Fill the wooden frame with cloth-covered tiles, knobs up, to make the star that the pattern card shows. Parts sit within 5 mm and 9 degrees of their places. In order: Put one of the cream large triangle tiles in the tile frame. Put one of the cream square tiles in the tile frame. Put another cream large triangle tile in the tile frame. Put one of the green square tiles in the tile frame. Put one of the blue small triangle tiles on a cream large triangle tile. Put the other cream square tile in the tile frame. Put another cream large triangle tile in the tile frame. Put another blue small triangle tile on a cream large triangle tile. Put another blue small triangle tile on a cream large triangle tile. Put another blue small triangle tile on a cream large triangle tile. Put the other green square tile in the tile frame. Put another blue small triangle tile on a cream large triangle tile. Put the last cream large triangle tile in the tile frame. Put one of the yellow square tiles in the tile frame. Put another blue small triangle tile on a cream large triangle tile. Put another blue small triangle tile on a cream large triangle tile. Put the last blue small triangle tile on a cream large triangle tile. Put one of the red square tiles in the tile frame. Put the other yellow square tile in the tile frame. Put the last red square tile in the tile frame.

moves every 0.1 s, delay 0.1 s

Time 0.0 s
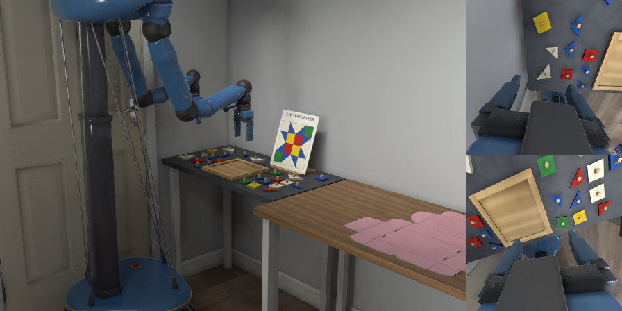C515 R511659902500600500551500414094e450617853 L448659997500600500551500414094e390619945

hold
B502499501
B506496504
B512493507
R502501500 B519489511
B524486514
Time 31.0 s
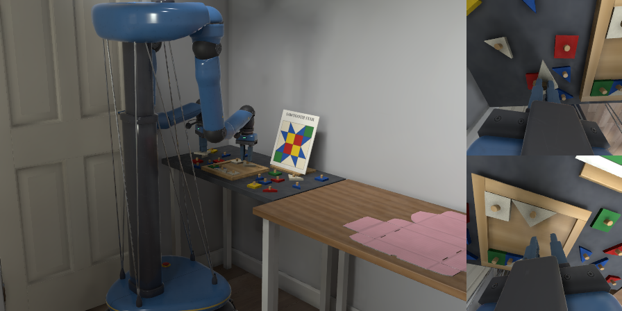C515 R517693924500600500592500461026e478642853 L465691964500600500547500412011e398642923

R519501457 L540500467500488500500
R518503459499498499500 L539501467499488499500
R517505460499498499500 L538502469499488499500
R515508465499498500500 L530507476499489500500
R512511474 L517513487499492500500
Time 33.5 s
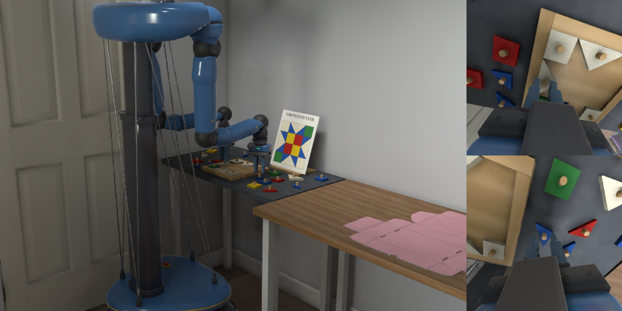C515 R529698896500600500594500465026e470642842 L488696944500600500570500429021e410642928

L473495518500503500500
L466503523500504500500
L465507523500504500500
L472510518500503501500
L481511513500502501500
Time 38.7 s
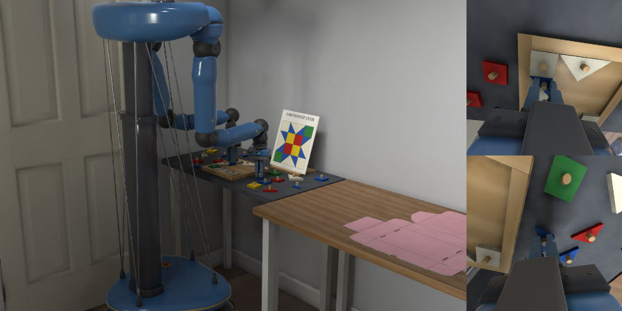C515 R530703896500600500594500465011e471642842 L497700947500600500560500420021e419641930

R499498500 L500497500
R499487500 L500487500
R497476501500499500500 L501478503500499500505
R488474506500497500500 L505484517500494500500
R478478511500496500500 L510494531500489500500
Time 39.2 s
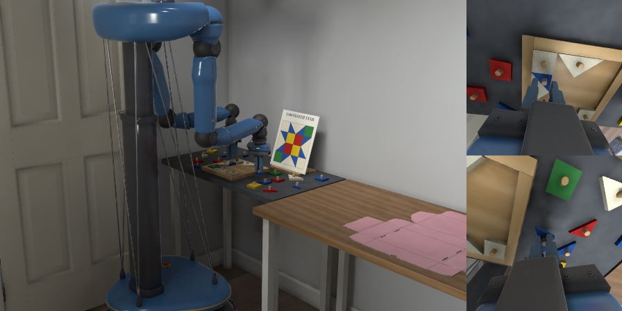C515 R528696896500600500594500466011e470642842 L498694948500600500561500421026e419641930

R472487515500496500500 L513499539500487500500
R469496516500496501500 L515500543500487500500
R468500516500495501500 L515500544500487500500
R468500516501495500500 L514499543500487500500
R468500516501496500500 L514499543501487500500
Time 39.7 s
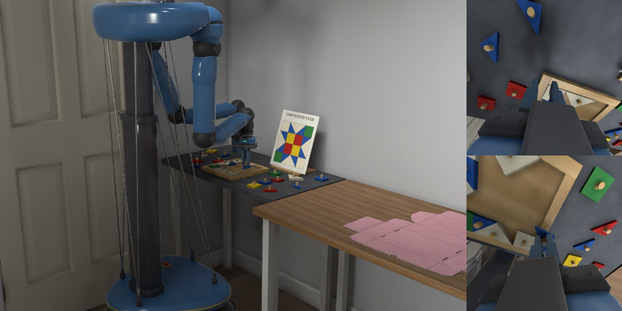C515 R510691906501600500597499476011e469642838 L506693973500600499580500441026e433636940

R468500516500496501500 L514500543501487500500
R469502516500495501500 L515503542501487500500
R473504515500495501500 L514506540500488500500
R483510510 L510509531500489500500
R492515505501499501500 L507510521501491499500
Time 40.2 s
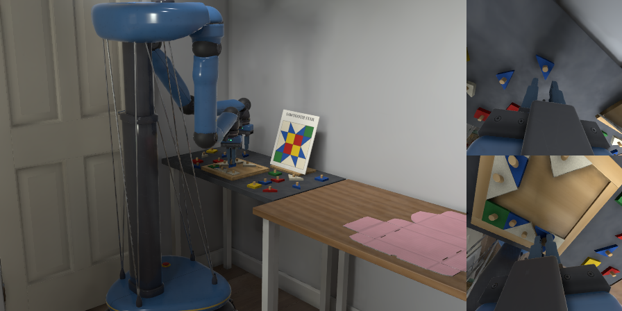C515 R496692913501600500599499483011e470642838 L513695994499600499591500459026e444628951

R497510501501499500500 L504506510501495499500
L501501503
hold
R500500500
hold
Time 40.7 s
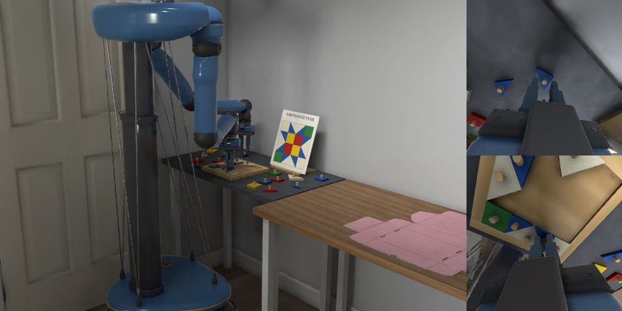C515 R495696913500600500599500484011e470642837 L514698998500600500594500466026e448625955

R500503500 L500503500
R500506499 L501506500
R498507497 L501508500
R497506496 L500509500
R498505496 L499508500
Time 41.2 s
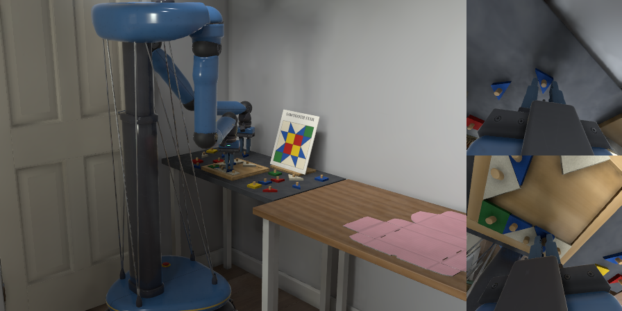C515 R494699913500600500599500484011e470642837 L515701998500600500594500465026e449624956

R499503498 L499506500
L500503500
hold
hold
R500500499500501500510 L500500500500500500474
hold
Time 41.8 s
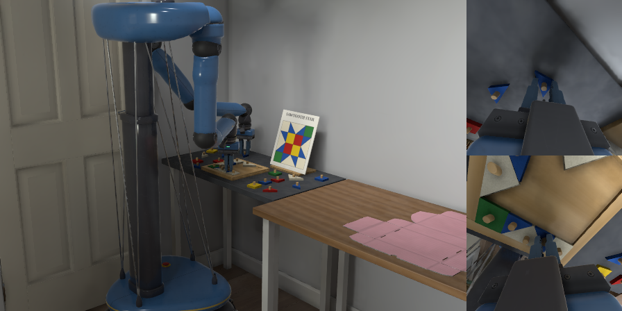C515 R494700912500600500599500484011e470642836 L514703998500600500594500465026e449624956

hold
hold
hold
hold
R500493500 L500493499
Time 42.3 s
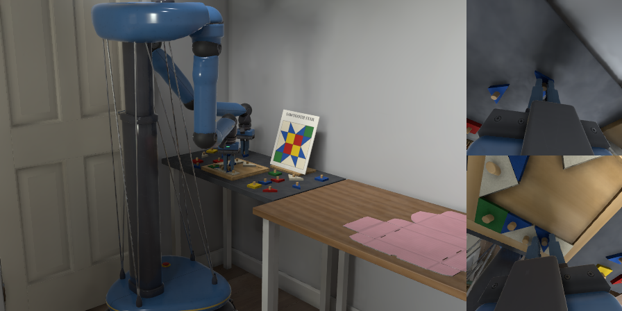C515 R494700912500600500599500483021e470642836 L514703998500600500594500465011e449624956

R500481500 L500480499500501500500
R504479500500499500505 L497474495500505500500
R511489501 L493475487500512500500
R516498501 L491482480500517501500
R519500500 L490492477500518501500
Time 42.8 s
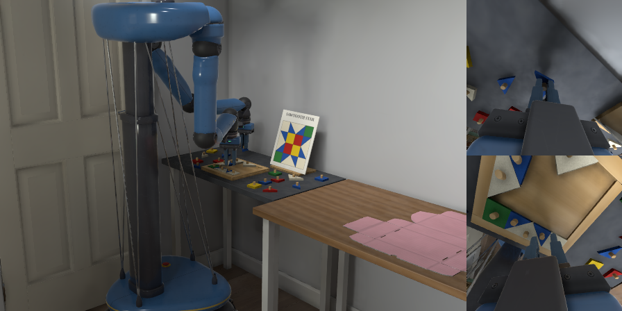C515 R496693912500600500599500484026e470642837 L513693995501600500590499457011e445628953

R520499500500499500500 L490499476500518500500
R520499501 L489500476499518500500
R520500501500499500500 L489500476499518500500
R520500501 L489500477500518500500
R520500501500499499500 L489500477500518501500
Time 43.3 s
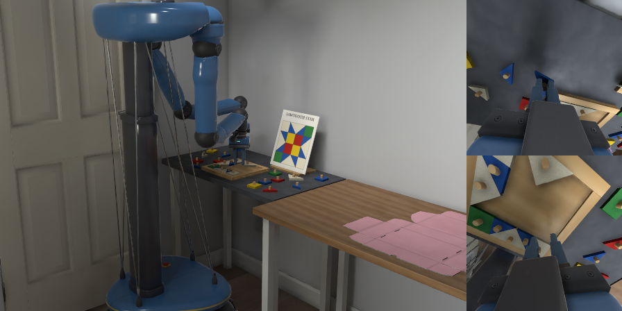C515 R507693912500600500599501485026e471642841 L507691982500600500570500429011e437634945

R520500500 L489500476500518501500
R520499500 L489500476500518500500
R520499501500499500500 L489500476500518500500
R519500501 L490500477500517500500
R520500501 L490500477499517500500
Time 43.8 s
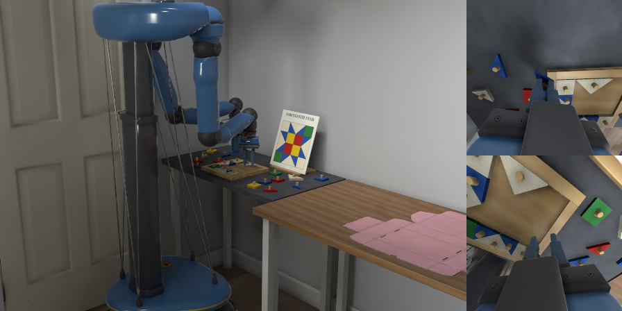C515 R519693913500600500599500487026e474642847 L501691969500600500541500409011e428638937

R520500501499499500500 L489500476499518500500
R520499501 L489500476500518500500
R520499500500499499500 L489500476500518500500
R520500500 L489500477500518500500
R520500501 L489500477500517500500
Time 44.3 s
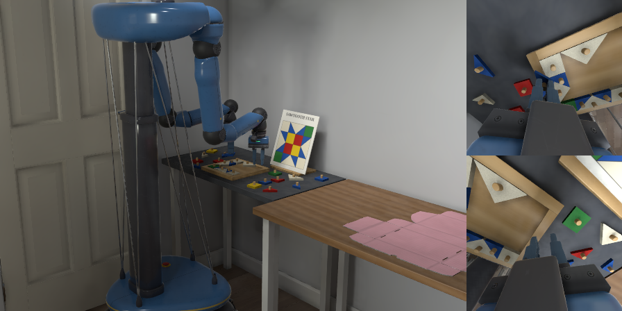C515 R531693913500600500599500489026e480642853 L495691955500600500504500400011e418641931

R520499501500499500500 L490500476500517500500
R520499501 L490500476499518501500
R520500501500499500500 L489500477499518501500
R520501501 L489501477500518500500
R519504500 L490502477500518500500
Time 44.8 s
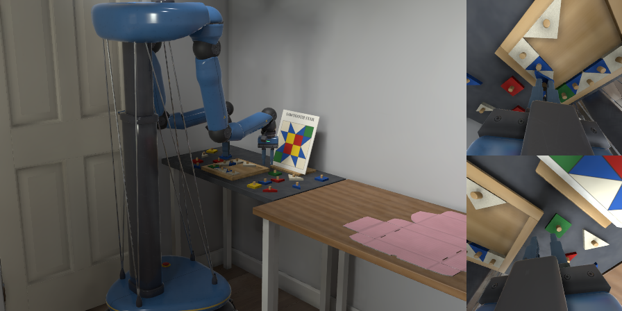C515 R541693914500600500600500490026e485640857 L490691943500600500474500404011e412642928

R516508500500499499500 L492506483500515500500
R512511500 L496513491499510500500
R507508501 L499513496499505500500
R503504500 L499507499500502500500
hold
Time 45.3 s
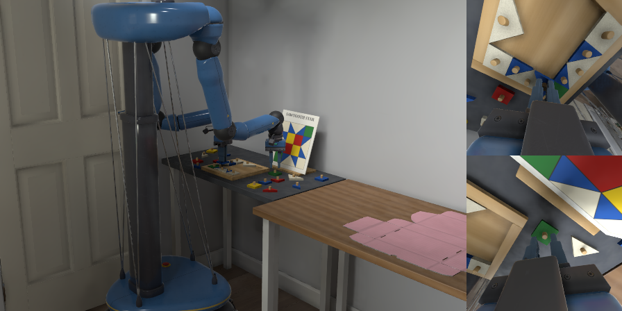C515 R549697914500600500600500491026e490639860 L486696935500600500452500412011e407642927

hold
R499499500 L500499500
hold
hold
hold
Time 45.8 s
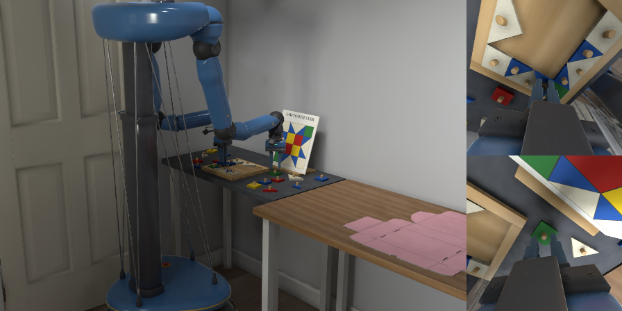C515 R549698914500600500600500491026e490639860 L486696935500600500451500413011e407642927

hold
R499502500 L500503500
R499505501 L500506501
R500508501 L498507502
R501509500 L496506502
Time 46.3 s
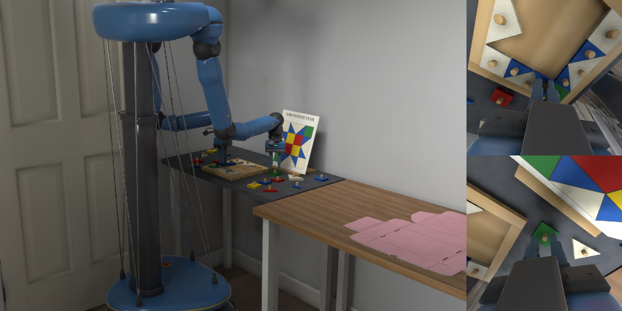C515 R549699914500600500600500491026e490639860 L486698936500600500451500413011e407642927

R500508500 L496504502
R499506500 L497502501
R500503500 L499501500
hold
hold
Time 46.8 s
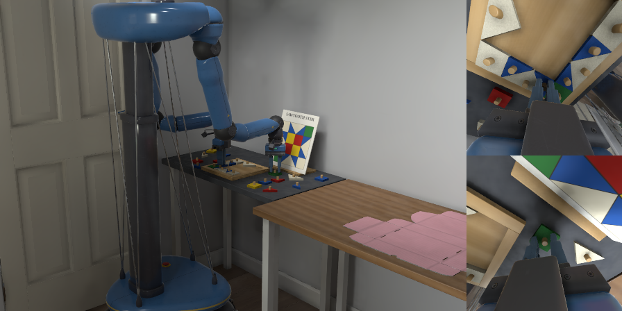C515 R549703914500600500600500491026e490639860 L485700936500600500451500413011e405642927

R500500500500500500474 L500500500500500500510
hold
hold
hold
hold
hold
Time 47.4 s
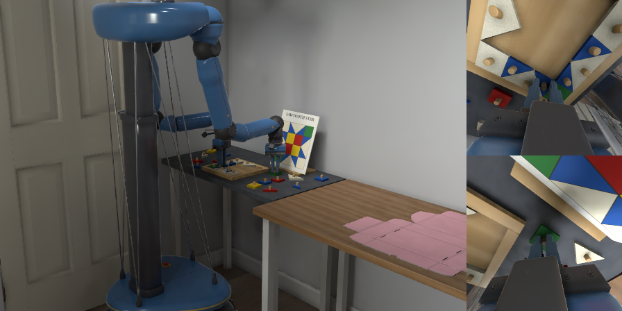C515 R549703914500600500600500491011e490639860 L485700936500600500451500413021e405642927

R500498500 L500497500
R499487500 L499487500
R497476501 L496478501500498500505
R486473507 L485484505500493500500
R474477513 L471495509500488500500
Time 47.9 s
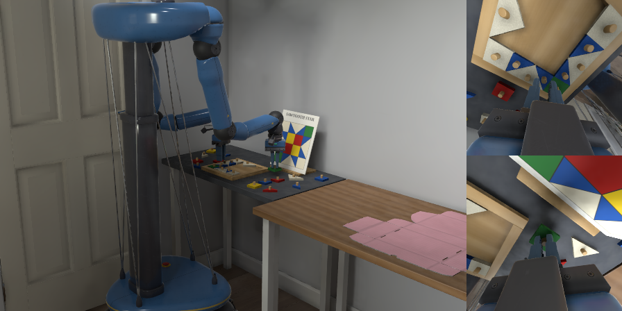C515 R546694916501600500600499491011e489639860 L482693937500600500456500410021e403642926

R467487517 L462500512500486500500
R464496519500499501500 L459500513500485500500
R465501518 L460503512500485500500
R469504516 L463507511500486500500
R480510511 L471510509500488501500
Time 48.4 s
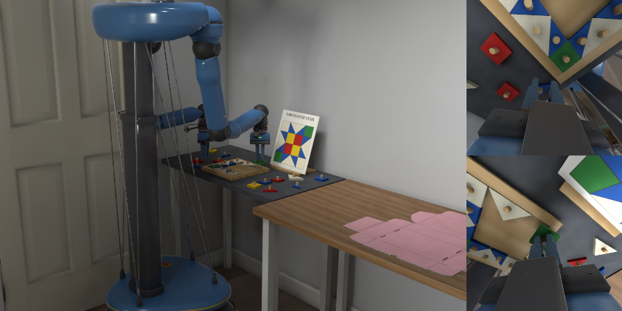C515 R529692924500600500600500492011e484640859 L462694943501600500479500402026e387641922

R491514505 L479511506501490501500
R498510502 L489507503
L497502501500498500500
R500500500
hold
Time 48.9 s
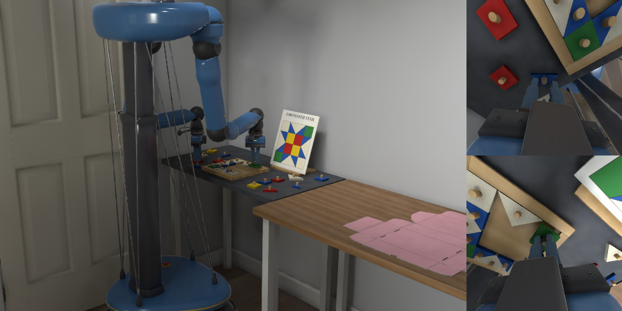C515 R525696926500600500600500492011e482640859 L455698946500600500492500400026e380639918

hold
R500503500 L500502500
R501507500 L501506500
R502508501 L501508500
R504506501 L501509500
R504504501 L500508500
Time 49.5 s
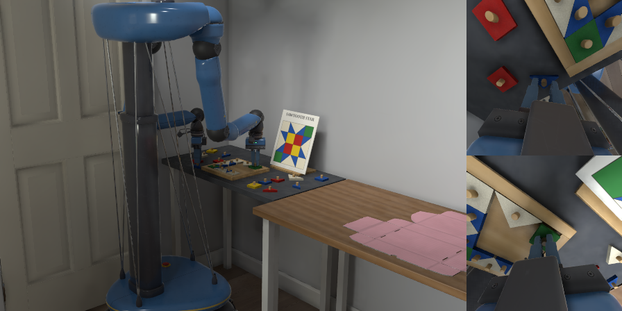C515 R526699927500600500600500492011e482640860 L455700946500600500492500400026e380639918

R502502500 L500506500
hold
L500501500
R500500500500500500510 L500500500500500500474
hold
hold
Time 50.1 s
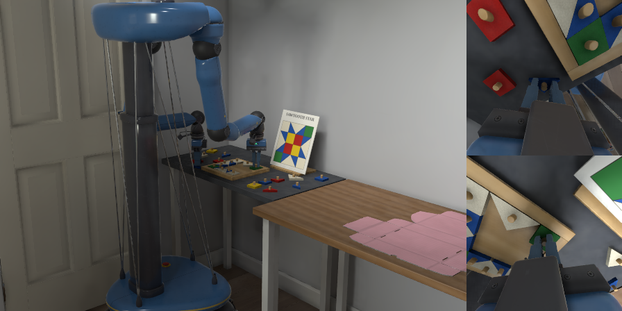C515 R527700927500600500600500492011e483640860 L455703946500600500492500400026e380639918

hold
hold
hold
R500498500 L500498500
R500487500 L500487500
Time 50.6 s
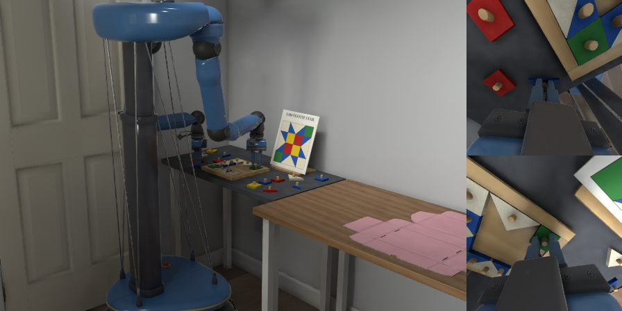C515 R527700927500600500600500492021e483640860 L455703946500600500492500400011e380639918

R503478498500499500505 L504476500500501500500
R514483490500497500500 L518474499500503500500
R525494482500495500500 L534478499500504500500
R533500477500494500500 L544487499500504500500
R537501475500494500500 L548496499500504501500
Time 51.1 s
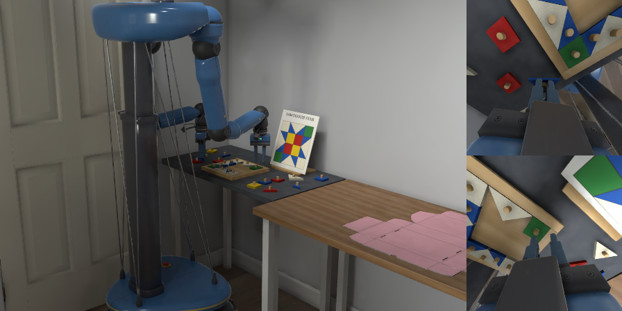C515 R532693923500600500600500496026e484640859 L463692945500600500488500401011e387641921

R537500474500495500500 L549499499500504500500
R536499473500495499500 L548499498500505499500
R535499474499494499500 L547499498500505499500
R535500474499494499500 L547500499500504500500
R535503475500495500500 L547501499500504500500
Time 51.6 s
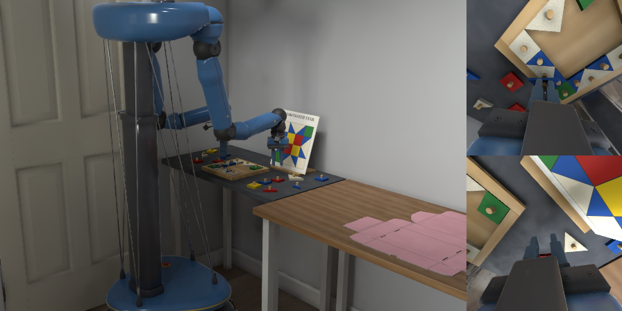C515 R553693908500600500600500507026e491639858 L490691945500600500479500402011e412642928

R533507477500495500500 L543503499500504499500
R526510482500495499500 L528509499500503499500
R518510487499496499500 L512514499500502499500
R508505493 L502510500
R502500498
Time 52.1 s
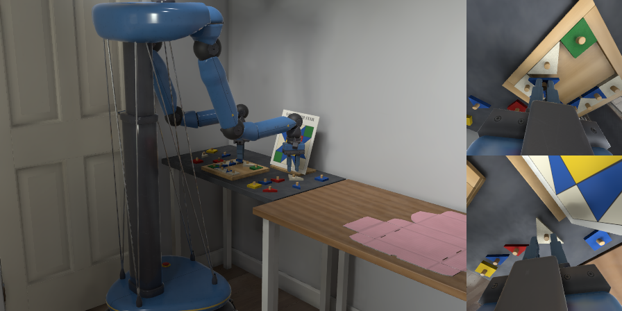C515 R569698897500600500599500517026e499637858 L508696944500600500473500404011e429638931

hold
hold
hold
hold
R499503501 L500503500
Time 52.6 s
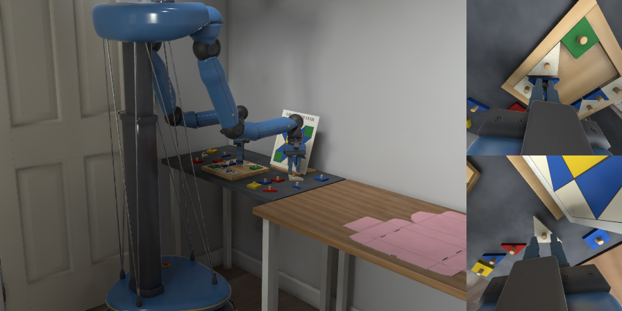C515 R569698896500600500599500517026e499637858 L508696944500600500473500404011e429638931

R499505501 L500506500
R500507500 L501507502
R500509500 L502506504
R500509500 L502504504
R500506500 L501502502
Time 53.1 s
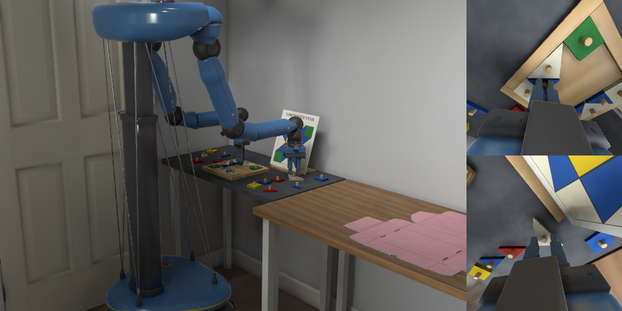C515 R569701897500600500599500517026e499637859 L509699945500600500473500404011e430638931

R500503500
L500500500
hold
R500500500501500500474 L500500500500500500510
R500500500
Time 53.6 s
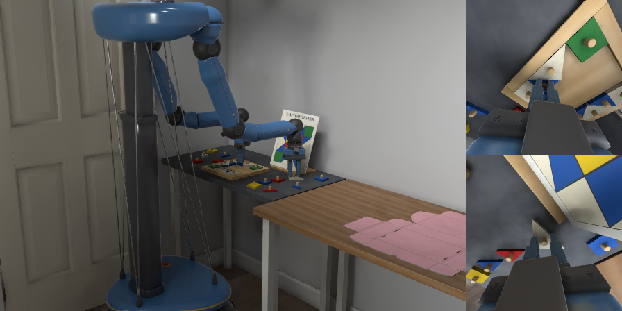C515 R569703897500600500599500517026e499637859 L509700946500600500473500404011e430638931

hold
hold
hold
hold
R500497500 L500497500
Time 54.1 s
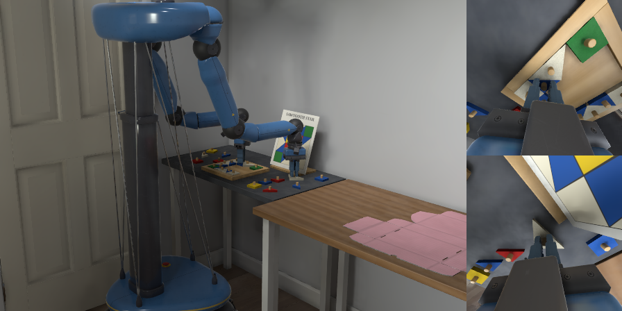C515 R569703897500600501599500517011e499637858 L509700946500600500473500404021e430638931

R499487500 L500487500
R498477500500502500500 L499478502500499500505
R491474502499509500500 L494483511500498500500
R484477505499516500500 L488494521500496500500
R479487507500518501500 L485500527500495500500
